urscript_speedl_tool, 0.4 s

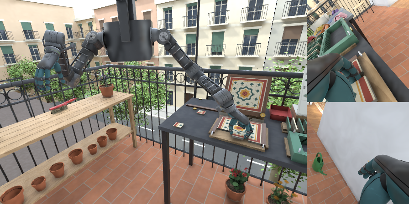R -461 158 693, 0 100 0, -8 0 -100, 96, tips 15 -12 123, 21 106 124, 4 106 125, -13 107 122. L 438 497 722, 1 100 1, -83 0 56, 50, tips 15 -14 124, 23 -78 125, 6 -79 125, -10 -43 55. Base. Camera 533, -2 36 93, 100 6 0

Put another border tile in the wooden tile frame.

speedl(in_tool([0.000, 0.000, 0.000, 0.00, 0.00, 0.00]), a=5) # right
rq_move(0) # right
set_thumb([0.000, 0.000, 0.000]) # right
set_index([0.000, 0.000, 0.000]) # right
set_middle([0.000, 0.000, 0.000]) # right
set_ring([0.000, 0.000, 0.000]) # right
speedl(in_tool([-0.012, 0.000, 0.016, 0.00, 0.00, 0.00]), a=5) # left
rq_move(162) # left
set_thumb([0.000, 0.005, 0.002]) # left
set_index([0.000, 0.000, 0.000]) # left
set_middle([0.000, 0.000, 0.000]) # left
set_ring([0.000, 0.000, 0.000]) # left
set_base([0.000, 0.000, 0.000])
